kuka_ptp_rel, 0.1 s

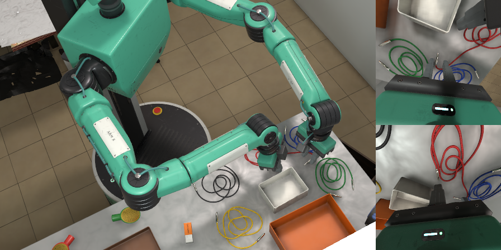R joints 94 34 -97 94 -99 76 -127, 676 -143 26, 26 4 -97, -15 99 0, 0. L joints 93 -6 -101 37 -71 83 -73, 748 -68 26, -6 -14 -99, -92 40 0, 24. Torso joints 560. Camera 915 -834 1443, -34 42 -84, 88 47 -12

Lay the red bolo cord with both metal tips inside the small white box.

R: PTP_REL {A1 -0.12, A2 -0.05, A3 -0.05, A4 -0.05, A5 -0.11, A6 -0.11, A7 0.03}
L: PTP_REL {A1 -0.21, A2 -0.17, A3 -0.04, A4 -0.32, A5 -0.06, A6 -0.10, A7 -0.16}
